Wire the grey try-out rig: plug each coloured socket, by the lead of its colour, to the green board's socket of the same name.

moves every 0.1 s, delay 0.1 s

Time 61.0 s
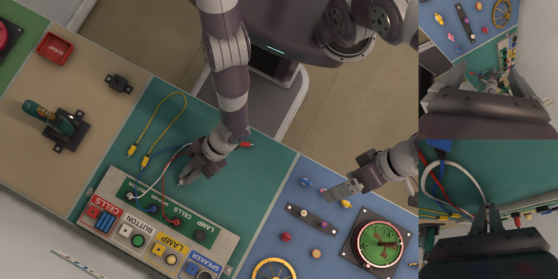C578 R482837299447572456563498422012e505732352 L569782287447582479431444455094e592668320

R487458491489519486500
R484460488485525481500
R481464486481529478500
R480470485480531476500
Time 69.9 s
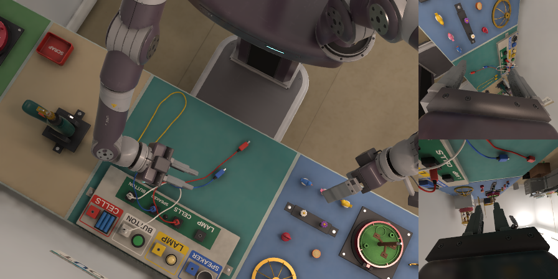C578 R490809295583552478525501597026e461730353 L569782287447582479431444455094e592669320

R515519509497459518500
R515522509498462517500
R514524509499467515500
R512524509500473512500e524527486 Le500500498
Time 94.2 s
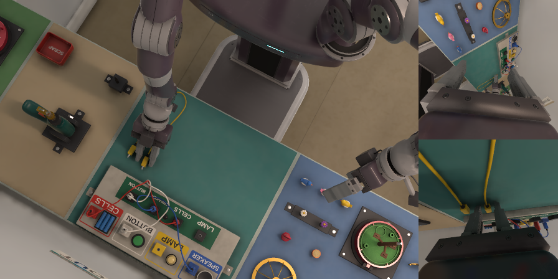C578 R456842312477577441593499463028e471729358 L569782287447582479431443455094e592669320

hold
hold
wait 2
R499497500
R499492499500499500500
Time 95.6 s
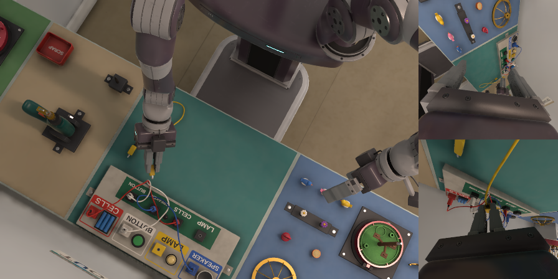C578 R464820301491573432589537528012e473711360 L569782287447582479431444455094e592669320

R515485483499463524500e501495502
R515487483498463525500e502497502
R514489483497465526500e502500501 Le499500500
R514490483496466526500
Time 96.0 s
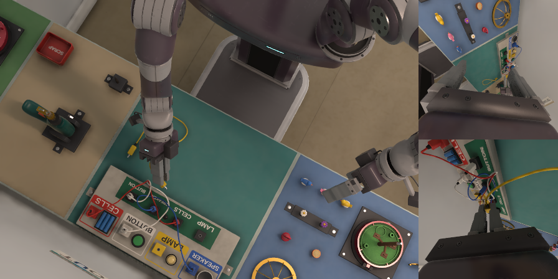C578 R470815294502570428548562562012e474710360 L569782287447582479431444455094e592669320

R514492483495465527500
R514493483494465527500
R514494484494467527500
R514496483493468528500
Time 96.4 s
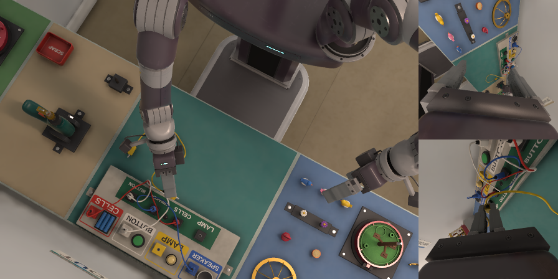C578 R477812286513567427483574565012e475711359 L569782287447582479431444455094e592669320

R514498483493468528500
R514498483492467529500
R514500483491468529500
R514502482490468529500
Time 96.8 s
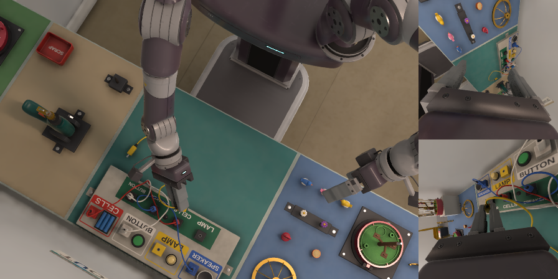C578 R483812278521566428426559532012e477715357 L569782287447582479431444455094e592669320

R514505482490469529500
R513507483490471528500
R512511484491474525500
R511514485492479521500
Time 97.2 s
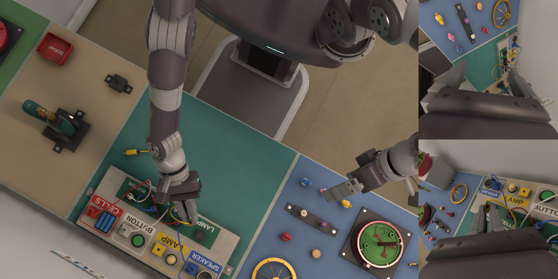C578 R489815269527565429404522484012e479722354 L569782287447582479431444455094e592669320

R509516488494485514500
R507516491496491508500
R504514495498496504500
R502511498
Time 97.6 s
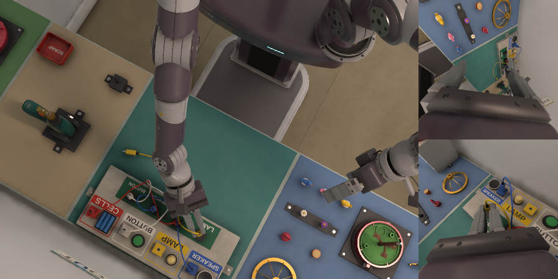C578 R493822264529565430407501463012e480732351 L569782287447582479431444455094e592669320

R501508500
R500504501
R500501500
hold
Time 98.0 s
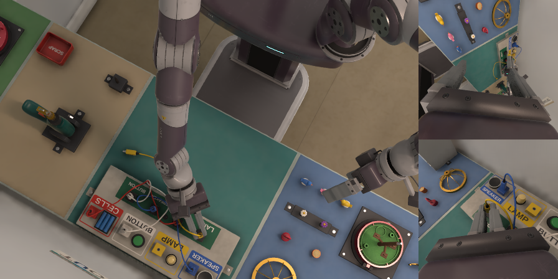C578 R494825263529565429407501463012e481737350 L569782287447582479431444455094e592669320

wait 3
R499500502
R499502503
R499503503
R499502502
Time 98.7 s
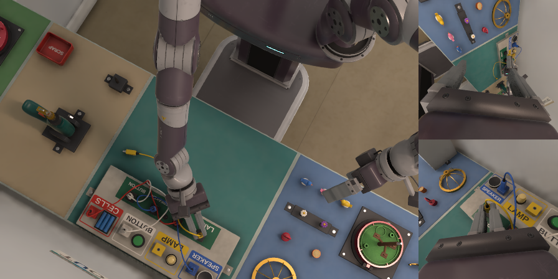C578 R494826263529565430407501463012e481737350 L569782287447582479431444455094e592669320

R499502501
R500504501
R500505502
R500506502
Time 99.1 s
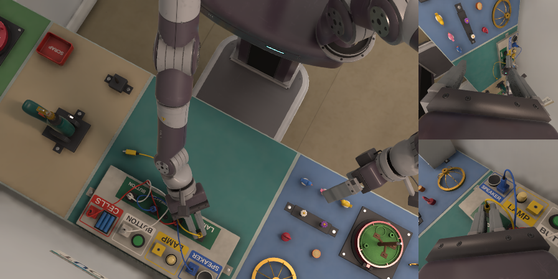C578 R493828263529565430407501463012e481739350 L569782287447582479431444455094e592669320

R500508503
R500510504
R500513504
R500515504
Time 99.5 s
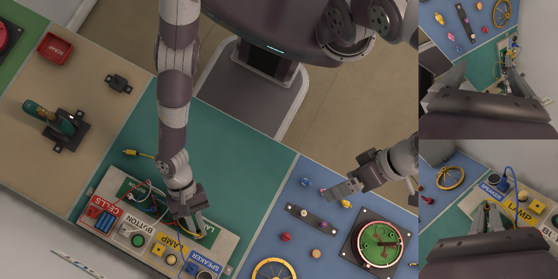C578 R493830263529563428407501463012e481742350 L569782287447582479431443455094e592669320

R500513505
R499515505
hold
R500514505
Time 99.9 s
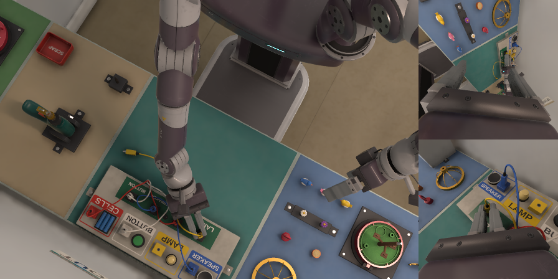C578 R494831263529562427407501463012e481744351 L570782287447582479431443455094e592669320

R500509504
R500504504
R499500503
R499497503
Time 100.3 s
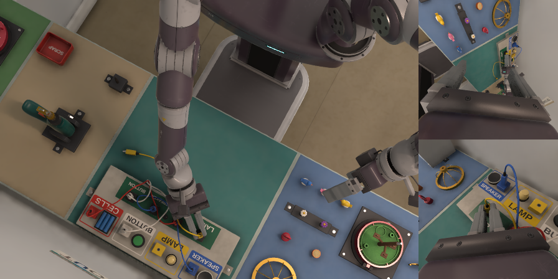C578 R494831263529563428407501463012e481743350 L570782287447582479431444455094e592669320

R499496502
hold
hold
hold
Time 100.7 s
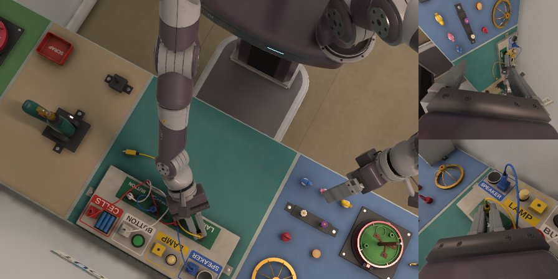C578 R494831263529565430407501463012e481742350 L569782286447582479431444455094e592669320

R499496503500500500514
hold
hold
hold
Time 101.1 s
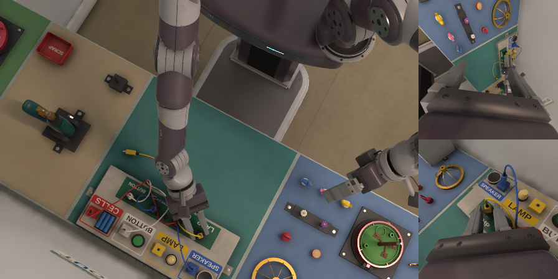C578 R493830263529565430407501463026e481741350 L569782287447582479431444455094e592669320

R500498501
R499496502
R496489506500501499500
R493480513500502498500
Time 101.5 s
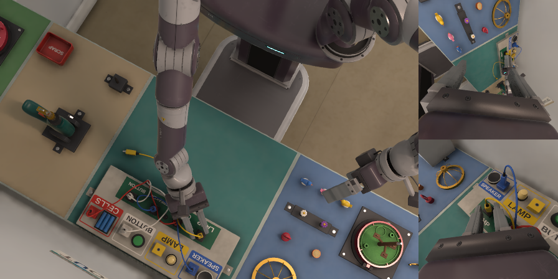C578 R493829264529565430407501463026e481740350 L569782286447582479431444455094e592669320

R491474520500505495500
R488471523501510490500
R486473525502516483500
R486478524502523477500
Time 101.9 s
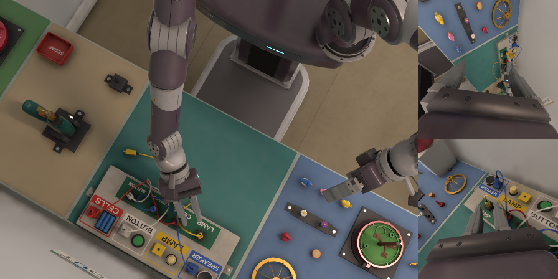C578 R488818272527563427404513475026e479729356 L569782287447582479431443455094e592669320

R487484522503528472500e497480511 Le500500499
R488488520502530470500e498481503 Le500500500
R488491518501531470500e499485500 Le500500501
R488493517501531469500e501489501 Le500500502
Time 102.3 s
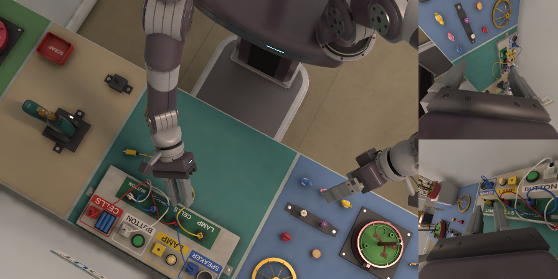C578 R483811281519556419416552516026e477719361 L569782287447582479431444455094e592669320

R489495516500531469503e503491499 Le500500502
R489496516499532470500e506493498
R489496516498532470500
R489498515497533470500e510496498 Le500500500
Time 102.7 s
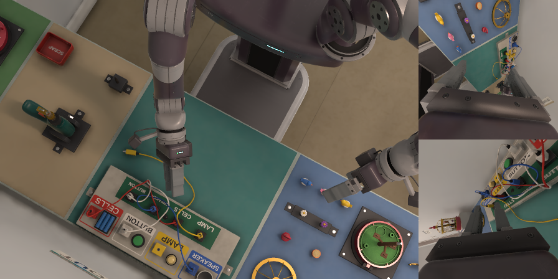C578 R478809288503551414464581547029e479715361 L569782287447582479431444455094e592669320

R489499515497533471500e513496496 Le499501502
R489500515496533472500
R490500514494534473500
R490501514494535474500
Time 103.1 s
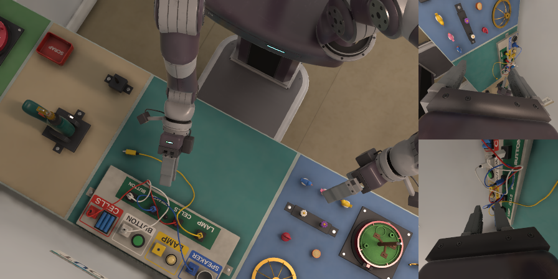C578 R473809294481550416527585545029e483713361 L569782287447582479431444455094e592669320

R490502514493535475500
R489503514492535476500
R489504514491536477500
R489504514490537478500
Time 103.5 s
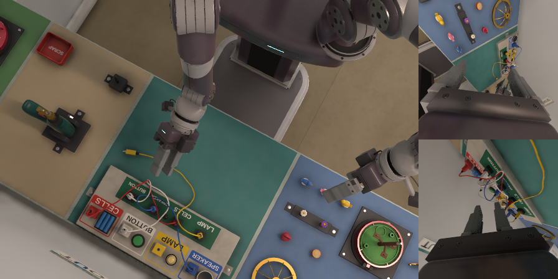C578 R468810300457553427573568508029e490712361 L569782287447582479431444455094e592669320

R490505514490537479500
R490507514490537481500
R489508514489539483500
R489509514489539484500
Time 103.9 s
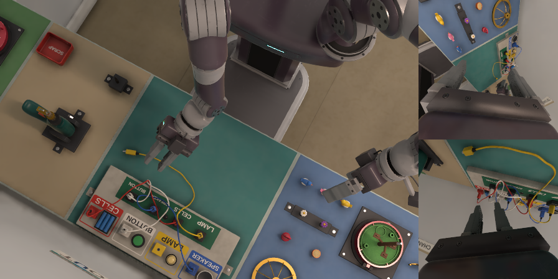C578 R463813306438560449578541453029e495713358 L569782287447582479431444455094e592669320

R489511513488540486500
R489513514488540488500
R488515514489540490500e495515488
R488517514490539492500
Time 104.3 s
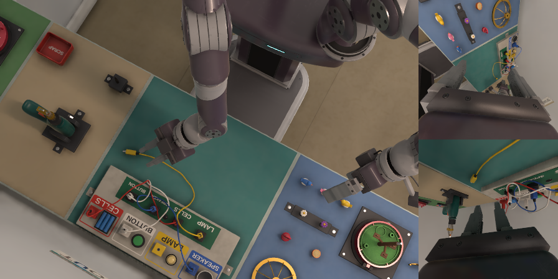C578 R458818311428567479540515410029e496716353 L569782287447582479431444455094e592669320

R489519514491535494500
R490520512493529496500
R491521509495520498500
R493520507497512499500
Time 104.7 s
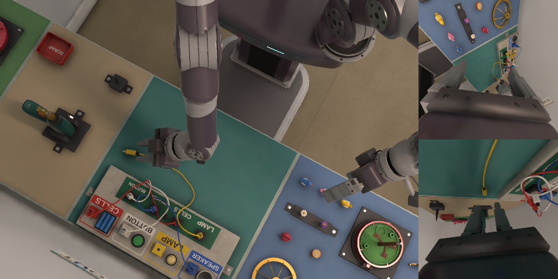C578 R453827316430571506492502400029e492725348 L569782287447582479431444455094e591669321

R495516505498506499500
R497513504
R498509503
R498505501
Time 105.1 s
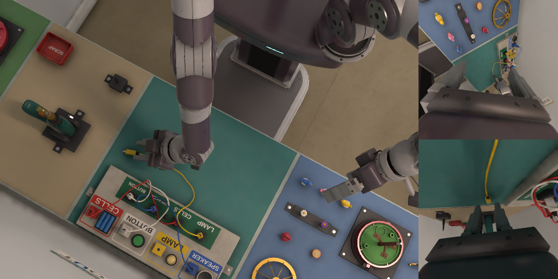C578 R451834318431572511484500401029e490733346 L569782287447582479431444455094e591669321

R499503501
hold
hold
hold
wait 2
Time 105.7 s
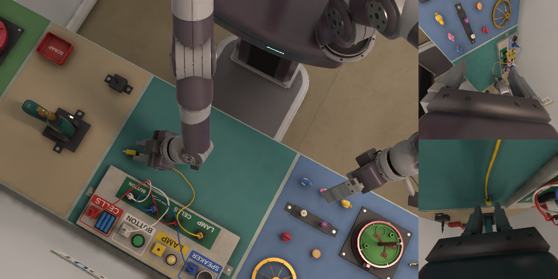C578 R451835318431572510484499401029e489734346 L569782287447582479431444455094e591669321

R496501501
R492503502500501500500
R489506503
R488509503
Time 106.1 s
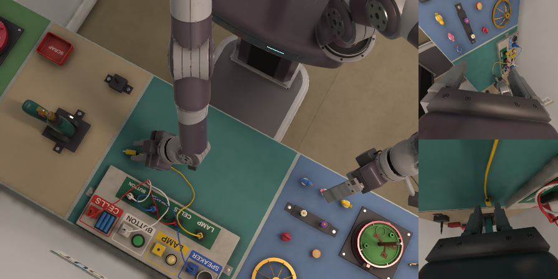C578 R448837318431572511483500401029e488735346 L569782287447582479431444455094e591669321

R490509502
R494508502
R497506501
R498504501
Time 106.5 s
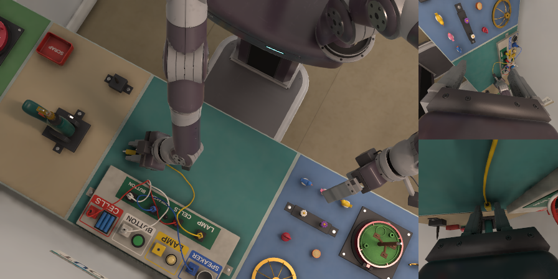C578 R445841318431572511483500401029e485740346 L569782287447582479431444455094e591669321

hold
R499501501500500500500
R499501501500500500471
hold
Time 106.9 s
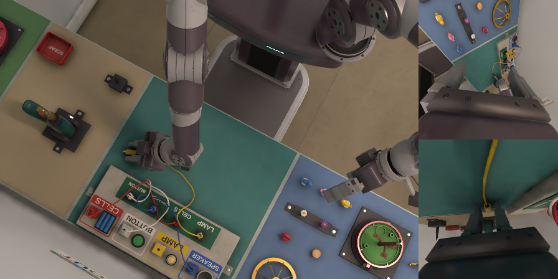C578 R445841318431572511483500401029e485740346 L570782287447582479431443455094e591669321

hold
hold
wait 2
R499496501
R500490500
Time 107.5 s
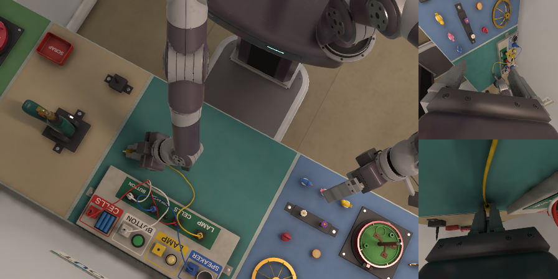C578 R444841318431572511484500401012e485739346 L569782287447582479431444455094e591669321

R501479497498502499500e501483503
R503469493495505498500
R505461486489510496500
R507458480484516494500
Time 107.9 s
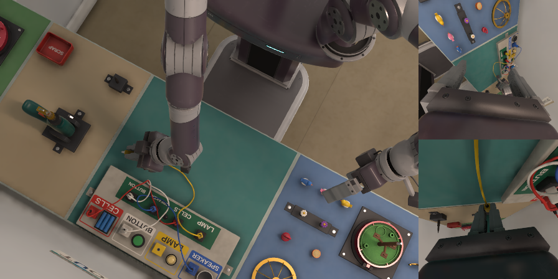C578 R446831315434574510478494403012e485732347 L569782287447582479431443455094e592669321

R509458473478522492500
R511462467472527489500
R513468463469529488500
R513475463468529488500
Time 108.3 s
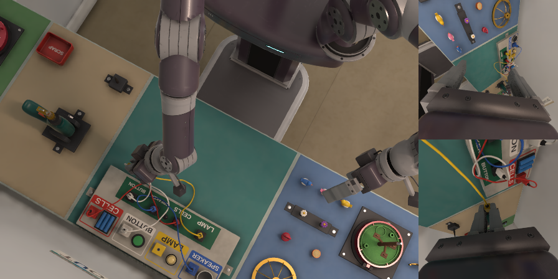C578 R450814302447585501444466424012e484716348 L569782287447582479431444455094e592669321

R513481462467529488500
R513486461467530487500
R513491461467529487500
R514495461467529488500
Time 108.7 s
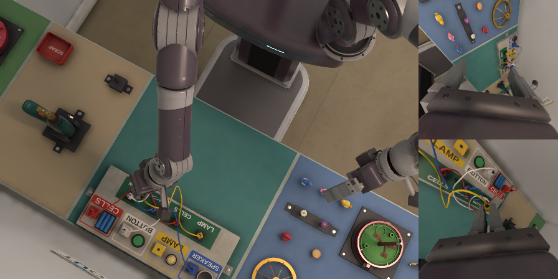C578 R457807285460589479413455479012e483711350 L569782287447582479431444455094e592669321

R514501461468529488500
R513506461468529488500
R512512464470527489500
R511518468473523491500
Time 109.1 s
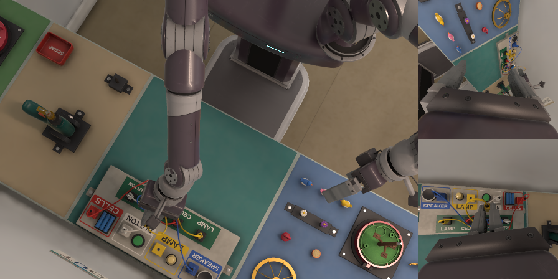C578 R463808267460581456410476537012e486722351 L569782287447582479431444455094e592669321

R508521474479518494500e509540490
R506523480485512496500
R504522487491506497500
R502519493496502499500
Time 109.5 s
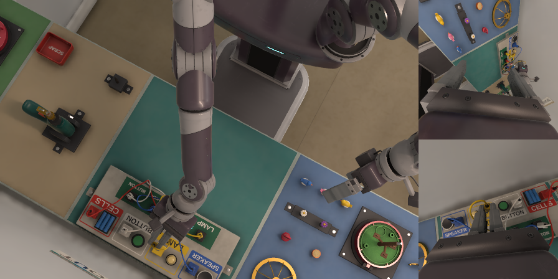C578 R466818256455571446422498562012e490740347 L569782287447582479431444455094e591669321

R501516497
R501513499
R500508500e501497490
R500505501
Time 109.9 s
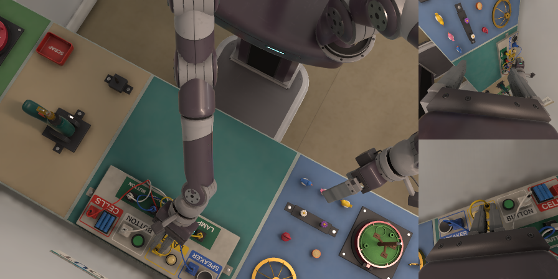C578 R467825254455570445422500563012e490749346 L569782287447582479431444455094e591669321

R500501501
hold
hold
hold
hold
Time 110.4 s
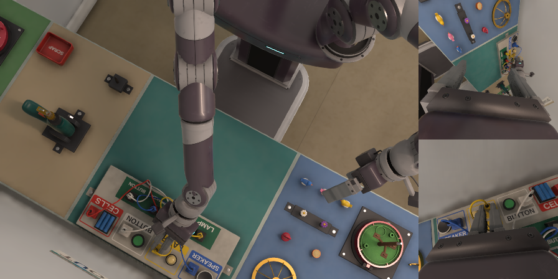C578 R467826253455570444422500563012e490747343 L569782287447582479431444455094e591669321

hold
R500501502e500499498
R500503502
R500504502
R500503502
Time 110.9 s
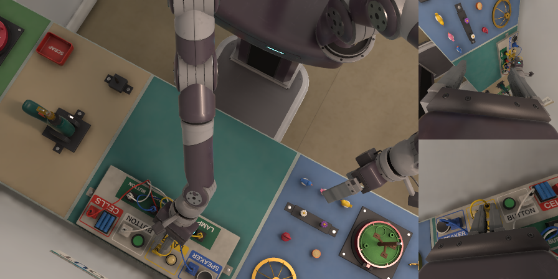C578 R467827253455570445422500563012e490747343 L569782287447582479431444455094e591669321

R500504502
R500503501
R499504502
R499506502
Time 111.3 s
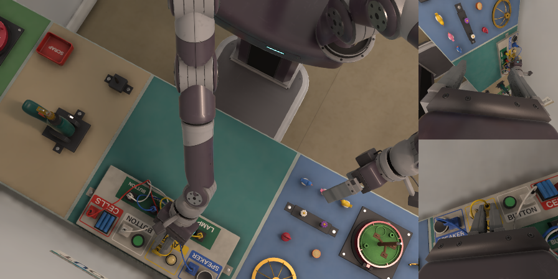C578 R467829253455570445422500563012e490749343 L569782287447582479431444455094e591669321

R499509503
R499511504
R499513504
R499515505
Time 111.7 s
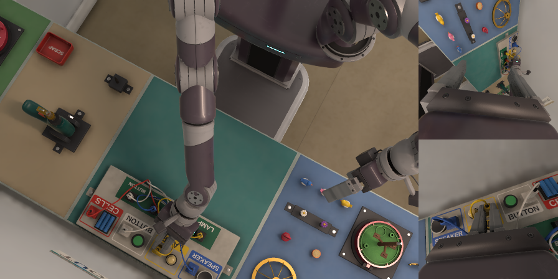C578 R467831253455569443422500563012e490753343 L570782287447582479431443455094e591669321

R500515505
R500517505e500500494 Le503498494
hold
R500516505
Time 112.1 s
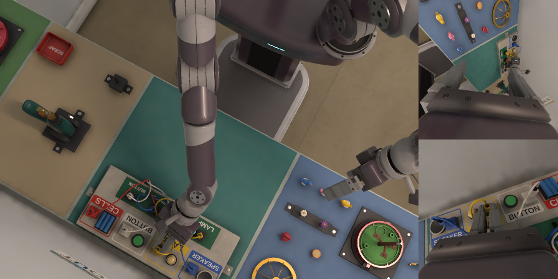C578 R467831253453567442422500563012e491754343 L570781288446582479431443455094e592669320

R499511505
R499505504
R499501503
R499498502
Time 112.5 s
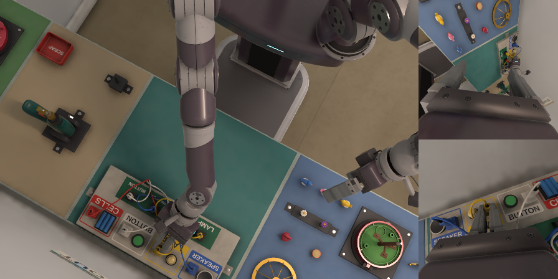C578 R467831253454569443422500563012e491751342 L569782287447582479431444455094e592669320

R500497502
hold
hold
R500497502499500500514
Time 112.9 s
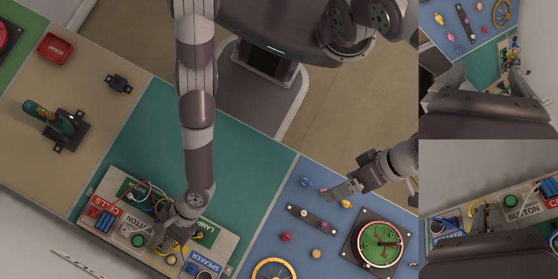C578 R467831253455570444422500563012e490749341 L569782286447582479431444455094e592669320

hold
hold
hold
R500498502
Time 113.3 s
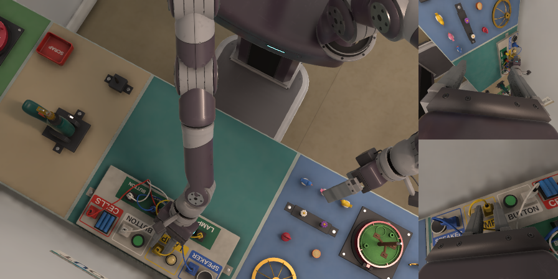C578 R467831254455570444422500563026e490749342 L569782287447582479431443455094e592669320

R502496504
R505491508500500500503
R509485514
R514477521499500502511
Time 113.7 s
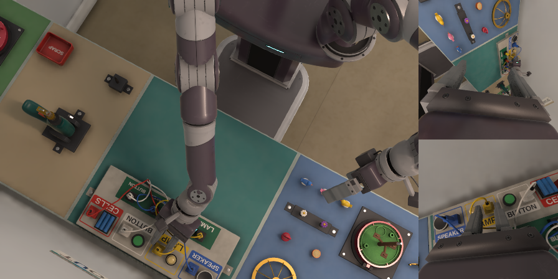C578 R469828256455570444422500563029e491746342 L569782287447582479431444455094e592669320

R519471528497501503500
R523466535496501503515
R525464540495500504500
R524466540495500505512
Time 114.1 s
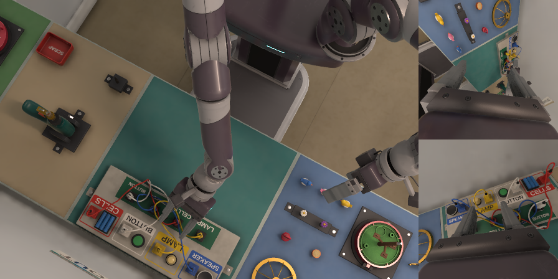C578 R478815269452565440422500562054e496732351 L569782287447582479431444455094e592669320

R521470535495501505500
R516476528496501504504e513474514 Le500500501
R510484519498501502500e510478503 Le500501502
R506491510499501501500e506487501 Le500501502
